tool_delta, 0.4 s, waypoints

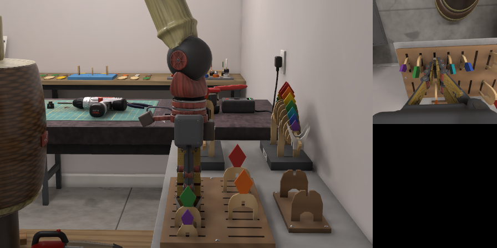R 5 352 1005, 0 100 0, 2 0 100, 6. Camera 382, 0 19 98, 100 0 0

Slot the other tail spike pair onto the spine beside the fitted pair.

R499510424500500500494
